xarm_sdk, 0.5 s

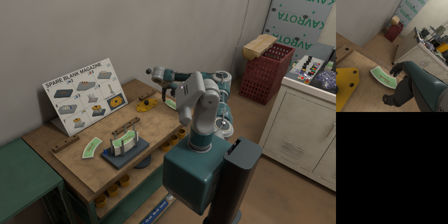R 518 -452 99, -1 0 -100, -10 -99 0, 61, tips 15 8 124, 24 85 125, 7 85 125, -10 40 66, -21 39 59. Base. Camera -206 537 936, 47 -64 -61, -78 -62 5
arm.set_servo_cartesian([518.0, -451.8, 99.2, 180.0, 0.5, -5.9])
arm.set_gripper_position(543)
arm.move_thumb(15.2, 8.4, 124.1)
arm.move_index(24.0, 84.8, 125.4)
arm.move_middle(6.5, 84.7, 125.4)
arm.move_ring(-9.6, 40.5, 65.8)
arm.move_little(-21.0, 39.0, 59.3)
base.move(0.0, 0.0, 0.0)

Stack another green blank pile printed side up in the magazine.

arm.set_servo_cartesian([524.7, -493.1, 64.7, 179.8, 0.1, -14.6])
arm.set_gripper_position(542)
arm.move_thumb(15.3, 8.2, 124.1)
arm.move_index(23.9, 85.5, 125.4)
arm.move_middle(6.5, 84.4, 125.5)
arm.move_ring(-9.6, 40.2, 65.2)
arm.move_little(-21.6, 39.0, 59.3)
base.move(0.0, 0.1, 0.0)
